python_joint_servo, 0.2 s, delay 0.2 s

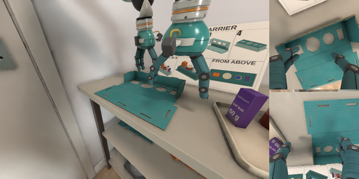R joints 109 24 -76 97 78 -87 10, 440 93 76, 21 3 -98, 6 100 5, 126, tips 0 -74 146, 12 69 147, -12 69 147. L joints 126 71 -114 103 -78 58 -65, 537 230 84, 15 -4 -99, -46 -89 -3, 87, tips 0 56 146, 12 -48 147, -12 -49 147. Torso joints 428. Base. Head 34 25. Camera 179 51 174, 75 51 -43, 56 -83 0
right.servo_j([1.905, 0.427, -1.326, 1.700, 1.355, -1.523, 0.181])
right.gripper.move(0.126)
right.move_thumb(0.000, -0.074, 0.146)
right.move_index(0.012, 0.069, 0.147)
right.move_middle(-0.012, 0.069, 0.147)
left.servo_j([2.205, 1.232, -1.990, 1.800, -1.356, 1.005, -1.143])
left.gripper.move(0.087)
left.move_thumb(0.000, 0.056, 0.146)
left.move_index(0.012, -0.048, 0.147)
left.move_middle(-0.012, -0.049, 0.147)
torso.move(0.428)
base.move(0.000, 0.000, 0.000)
head.move(0.599, 0.443)

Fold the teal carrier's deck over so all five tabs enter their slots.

right.servo_j([1.992, 0.125, -1.396, 1.647, 1.199, -1.583, 0.448])
right.move_thumb(0.000, -0.076, 0.145)
right.move_index(0.012, 0.074, 0.147)
right.move_middle(-0.012, 0.074, 0.147)
left.servo_j([2.082, 1.019, -1.840, 1.390, -1.127, 1.256, -2.036])
left.gripper.move(0.068)
left.move_thumb(0.000, 0.046, 0.146)
left.move_index(0.012, -0.041, 0.147)
left.move_middle(-0.012, -0.042, 0.147)
